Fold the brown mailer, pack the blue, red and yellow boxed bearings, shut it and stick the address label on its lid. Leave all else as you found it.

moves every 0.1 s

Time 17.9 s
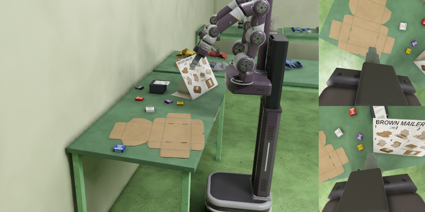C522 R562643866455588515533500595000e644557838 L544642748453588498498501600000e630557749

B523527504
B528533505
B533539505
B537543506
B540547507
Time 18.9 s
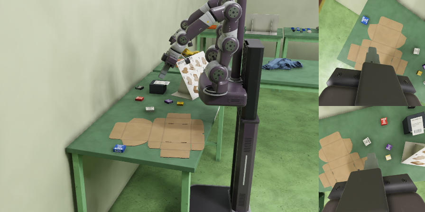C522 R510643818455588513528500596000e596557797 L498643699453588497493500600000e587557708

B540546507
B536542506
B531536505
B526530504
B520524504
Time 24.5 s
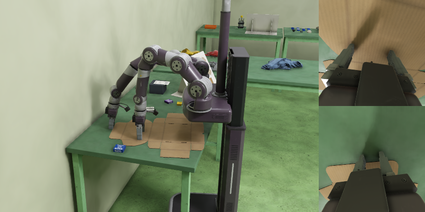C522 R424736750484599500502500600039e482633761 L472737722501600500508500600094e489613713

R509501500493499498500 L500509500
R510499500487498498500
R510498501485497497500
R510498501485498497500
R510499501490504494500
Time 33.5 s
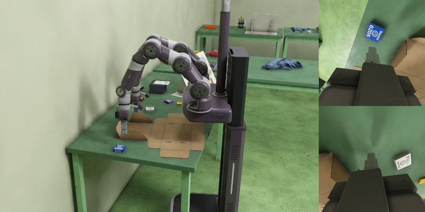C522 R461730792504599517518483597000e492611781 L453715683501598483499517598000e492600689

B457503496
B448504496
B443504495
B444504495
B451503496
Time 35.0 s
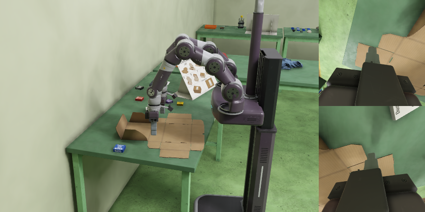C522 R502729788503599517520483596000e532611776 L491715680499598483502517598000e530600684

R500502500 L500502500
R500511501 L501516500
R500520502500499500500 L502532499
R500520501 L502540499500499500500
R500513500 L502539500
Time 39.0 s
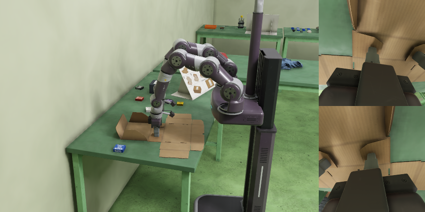C522 R497734752499599487510513599000e529616763 L495735716502599513510487599000e523616698

R502485506502500501500 L500485494498500500500
R503471514505500500500 L499471486494500500500
R504467525508500499500 L499467473491500501500
R504473535510500498500 L498472464490500501500
R505487535509501498500 L497486464491499501500
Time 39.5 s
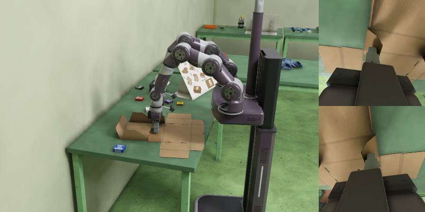C522 R499722762500600497510503599000e534606767 L494723706500600503510497599000e527606694

R504500532508502499500 L497500468492498501500
R504506530507503499500 L498507470493498500500
R506507530506503499500 L499507469493498500500
R513506533505502499500 L506506464494497500500
R522505537504502499500 L513505459496497501500
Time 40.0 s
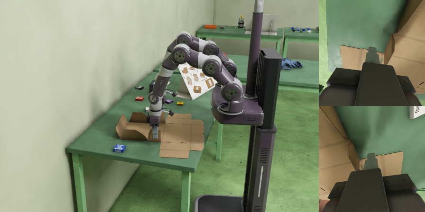C522 R501724777501600508514492599000e534607773 L493725691500600492507508599000e526607688

R525504538504502500500 L517504457497498501500
R526504538504502500500 L518504456496498500500
R526504538503502499500 L517505456496498500500
R525505538503502499500 L516505456496498500500
R525505538504502499500 L517504456496498500500
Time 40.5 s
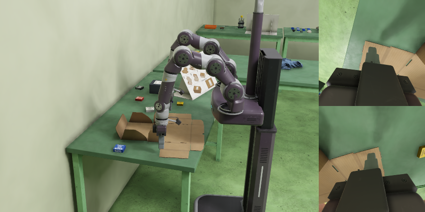C522 R515728800503599514518486597000e538606786 L502729666500599486502514599000e527607675

R524504535504502500500 L516504460496498500500
R516502522 L511502474
R506500509
hold
hold
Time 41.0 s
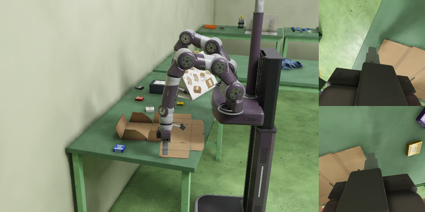C522 R521729810503599517519483597000e541607792 L506730655500599483501517599000e529608668

R501499500
hold
R502498500 L502498499
R502498500 L502498499
hold
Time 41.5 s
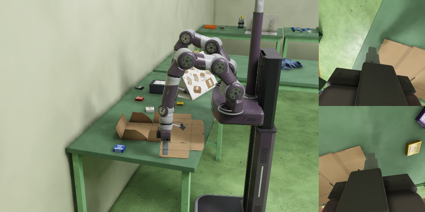C522 R521729810503598517519483597000e541607792 L507730655500598483501517598000e529607668

hold
R501512500 L500512500
R501522500 L499523501
R501520499 L499521501
R501512498500500500500 L500512502
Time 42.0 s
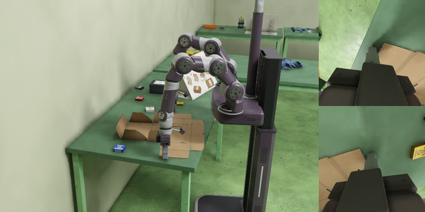C522 R521736810503598517519483597000e539613793 L506737655500598483501517598000e526614668

R501505494 L502504506
R500501490500500499500 L502501511500500499500
R499500492499501494500 L502501509500499494500
R499499496498502489500 L501500504500498489500
R500499498496503486500 L500499503501497486500
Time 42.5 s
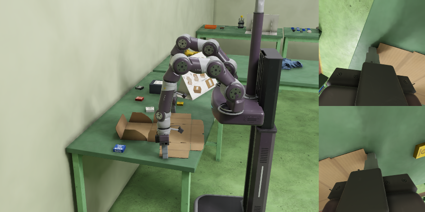C522 R521736807512598517519481596000e535615791 L506737658509598482501518598000e523615670

R501499498496503486500 L501499502501497486500
R501498497496503486500 L502499502501497486500
R501498497496502487500 L502498503501498486500
R500499496493496492500 L501499504505504491500
R500499495489490498500 L500499504511510496500
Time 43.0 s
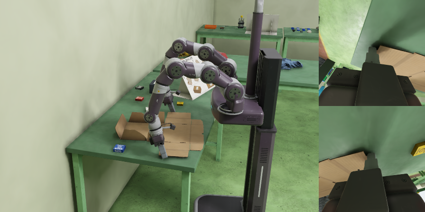C522 R520735807534594510515484598000e530620793 L506736658531594484505515599000e518620670

R500496495484492502500 L502496504516508498500
R501491494482498502500 L503491505518503498500
R500481490487500502500 L503481509513500499500
R500474488493500501500 L502474512507499500500
R500482490496500500500 L502482510
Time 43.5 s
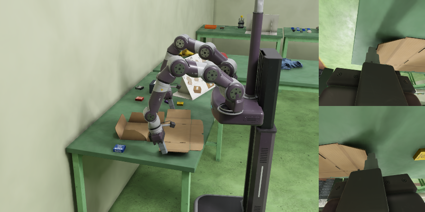C522 R520728804532594491508507599000e534614797 L506729661533594503512493599000e520614664

R501494494 L502494506502500499500
hold
hold
R500489487501501507500 L503489513501499507500
R499479476503502514500 L504479524501498515500
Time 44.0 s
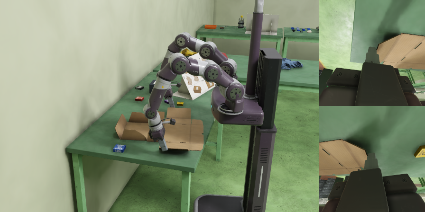C522 R519725802528596491509507599000e536610796 L506726663530595504512492599000e523610666

R500480468503502517500 L506480533500497518500
R499486468503502516500 L506486533500497516500
R499492479502502510500e509487487 L503492521501499510500e508484513
R500497494 L501498505501500504500
R501504509501500502500 L499505490499500502500
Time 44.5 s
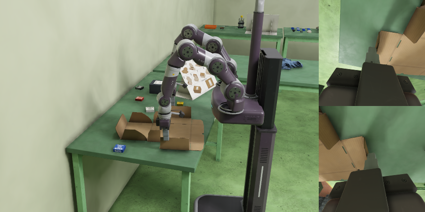C522 R519718790506600495511505599000e542598786 L508720675507600504510495599000e530598673

R503509521503500504500 L499509479498500503500
R504511526503500504500 L499510474498500505500
R505511527504500504500 L499511472497499505500
R505512532505502503500 L498512467496498503500
R505509534505504501500 L497509465495497501500
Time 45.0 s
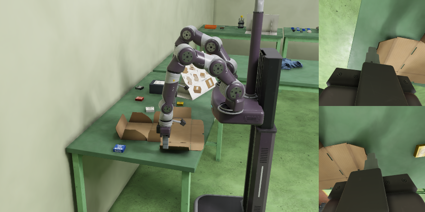C522 R520725804500600501511499599000e543603795 L507726661500600500509500600000e528602665

R502491522505503499500 L496487481494496501500
R499472505505502499500 L496466502493496501500
R493470488505502499500 L492467524493497501500
R487480475504502499500 L487482540494497500500
R481490468504502499500 L482491548494497500500
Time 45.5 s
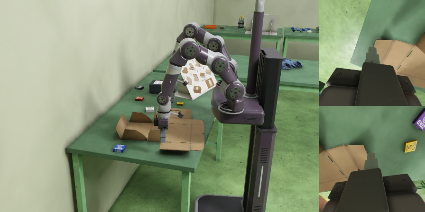C522 R518715804501600510516490598000e546597789 L503716666499599488503512599000e533596674

R479495465504502499500 L483494546494498500500
R480496465504502499500 L491496529
R483495468504502499500 L498498510
R491496479
hold
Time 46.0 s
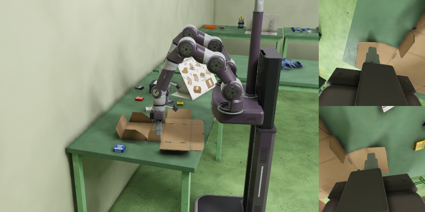C522 R508713788504598517519482597000e542598775 L498714678500599483501517598000e532597684

R500500499
hold
hold
hold
B497500500
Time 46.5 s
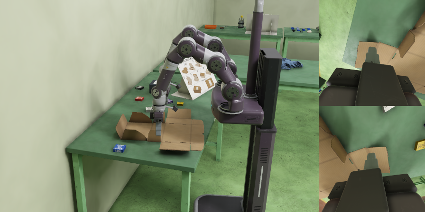C522 R508713788504599517519483597000e542598775 L498714678500599483501517599000e532597684

B487500500
B472500500
B459499500
B449499500
B442499500
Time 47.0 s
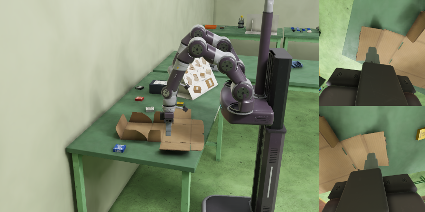C522 R525713786503599517519483597000e559597774 L514714677500599483501517599000e549597682

B440499500
B442499501
B448500501
B457500500
R499500500 B469500500
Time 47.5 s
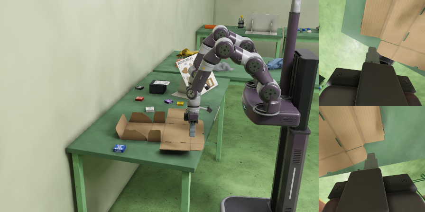C522 R554713783503599517519483597000e587598771 L544714674499599483501517599000e577597679

B483500500
hold
hold
hold
hold
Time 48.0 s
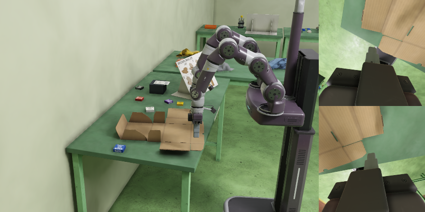C522 R557714783504599516519483597000e591598771 L547715673500599483501517599000e582597679

hold
R503515500 L503515500
R502534501 L502534501
R501542501 L501542501
R501539501 L501539501
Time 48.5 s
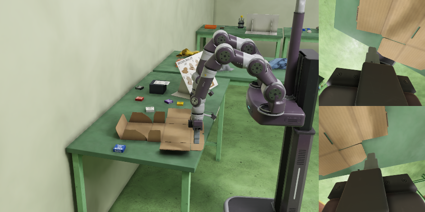C522 R558725783504599517519483597000e586607771 L548726673500599483501517599000e576606679

R502530500 L502530501500499501500
R503520500 L503520500
R503513500 L502513500
R501510499 L501510501
R500505493 L501505506
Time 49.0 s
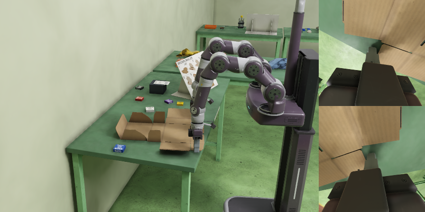C522 R558736783504599517519483597000e582616772 L548737674500599483500517599000e572615680

R499501489501500500500 L502501511500500499500
R499500492500501494500 L501500509500499494500
R500499496497502489500 L501499504500498489500
R500499497496502486500 L501498503501498486500
R500498497496502486500 L500498503501497486500
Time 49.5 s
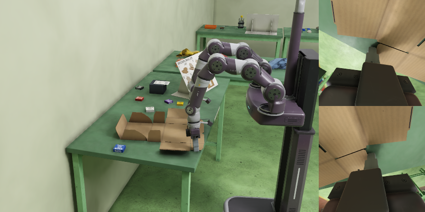C522 R558736781517597515519481597000e578618770 L548737676514597482501518598000e569618682

R500498497496503486500 L501498503501497486500
R500498497496502487500 L501497503502498486500
R500499497493496493500 L501498503506504491500
R499499496488491499500 L500499504511510496500
R500496495484493502500 L501496505515508499500
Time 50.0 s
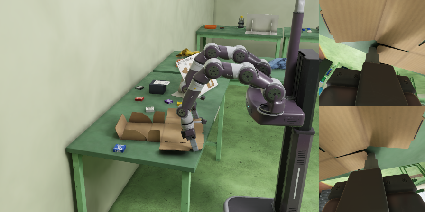C522 R557735781534594509512486598000e576624773 L548736676531594485507513599000e566623680

R500491494483497502500 L501491506518503499500
R500483490487500501500 L502482509514500498500
R500477488492500501500 L502476511508499499500
R500483490 L502483510
hold
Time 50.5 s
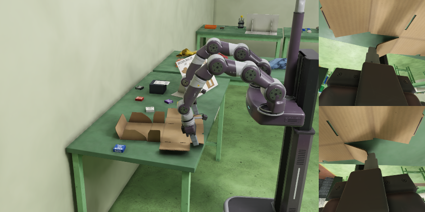C522 R557728778531595491507507599000e579617777 L548729679532595504511492599000e568616675

L501500503
hold
R500500497
R500498495499501501500 L501498504501501501500
R499489486499501507500 L502489513502500507500
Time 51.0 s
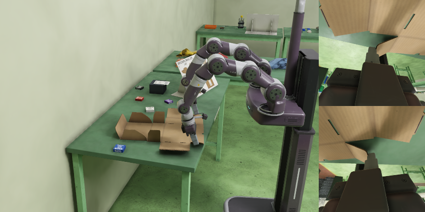C522 R557727777531595490508508599000e579617777 L548728680532595504512492599000e568616675

R498481476499501514500 L503481524503498513500
R498483466499502517500 L505483534504498516500
R497489464500502517500 L505489537504498517500
R497496465500502514500 L505496536504498514500
R498504466499502510500 L504504534503499510500
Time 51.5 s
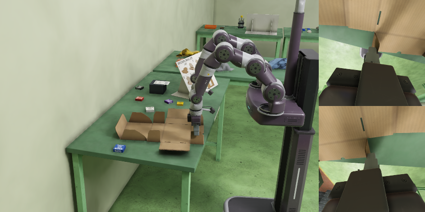C522 R556721761504599490508510599000e587603767 L550722696505599510510490599000e578603684

R497513468498501506500 L503513532503499505500
R498521472 L503520529
R499527479498501500500 L503526523502500500500
R499529485 L502528516502500500500
R500519492 L502518508
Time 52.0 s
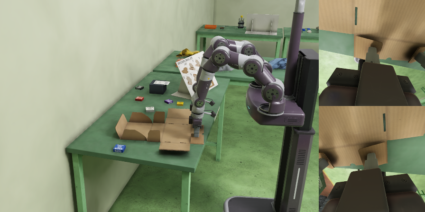C522 R554732747499599487510513599000e583612758 L551733710501599513510487599000e576612693

R501503498 L501503501
R502484506502500500500 L500484494498500500500
R502470514505500500500 L500470485495500501500
R503468525508500499500 L498468474491500501500
R504473534510500499500 L498473465489499501500
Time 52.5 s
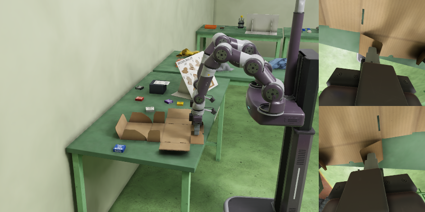C522 R555726751499600492510508599000e586605760 L551727706500600508510492599000e578605691

R504487535509501499500 L497487464490498501500
R504500531508502499500 L497500468493498500500
R504507530507502498500 L498507469493498500500
R502507527506501499500 L498507472494499500500
R493505519503494500500 L499505482497506499500
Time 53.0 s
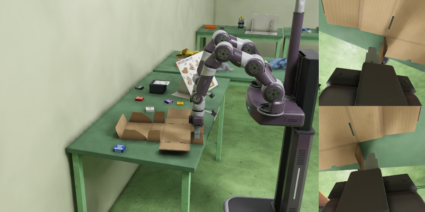C522 R556723768501600506512494599000e586604766 L549724689499600494507506600000e577604685

R482503509500486501500 L501503493500513498500
R477502504499483501500 L501502499502517497500
R476501502498482501500 L501502500502518497500
R476501498498482502500 L501502500502518497500
R478502494498483502500 L502501500503517497500
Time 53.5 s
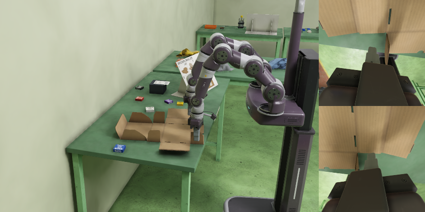C522 R544725771497600504482495598000e582609768 L549726686503600496537503593000e576605683

R479502490498483502500 L502501500503517497500
R481501486498482502500 L502502499503518496500
R483501483498482502500 L502502499503518496500
R485502481497483502500 L501502500503517497500
R487502480497483502500 L501502500502517497500
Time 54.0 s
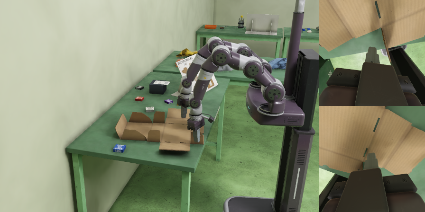C522 R535726765495600500454498589000e579614765 L550727686509600500562495578000e574607681

R487501479498482502500 L502502500502517497500
R489501478498482501500 L502501500503517497500
R491502477497483501540 L502501499503517497500
R492502477497483502540 L502502499503518497500
R492502477498482502540 L502502500503518496500
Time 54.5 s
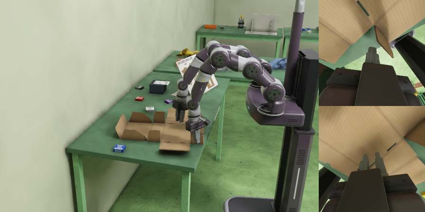C522 R528727753494600493427500569021e577618760 L550729686515599501583487554000e572610681

R493502476498482502540 L501501500502517497500
R495502476497483501535 L501502500502517497540
R496502476497483501500 L502502500503517497540
R497503476497483501500 L502501499503517497540
R497503476497482502500 L502501499503518497540
